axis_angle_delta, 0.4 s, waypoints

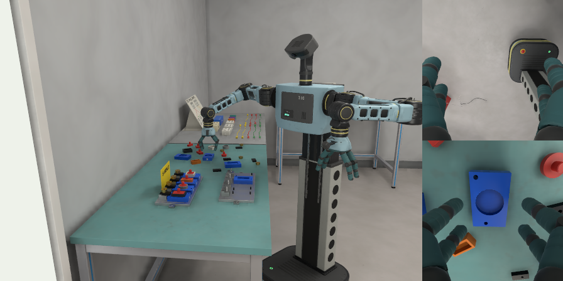R 264 -539 69, 0 1 -100, -71 70 1, 65, tips 19 -41 131, 19 41 131, -19 41 131, -19 -41 131. L 373 399 199, 0 0 -100, 0 -100 0, 112, tips 19 66 131, 19 -66 131, -19 -66 131, -19 66 131. Base. Camera 1418 1036 621, -58 -78 -25, -80 60 -3

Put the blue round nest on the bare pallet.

right position: -0.4 -1.0 -0.2; rotation: -0.23 -0.02 -0.97 2.0; gripper: 6.5; thumb: 0.0 0.0 0.0; index: 0.0 0.0 0.0; middle: 0.0 0.1 0.0; ring: 0.0 0.0 0.0
left position: 0.0 0.0 0.0; rotation: -0.80 0.59 -0.04 0.1
base: 0.0 0.0 0.0
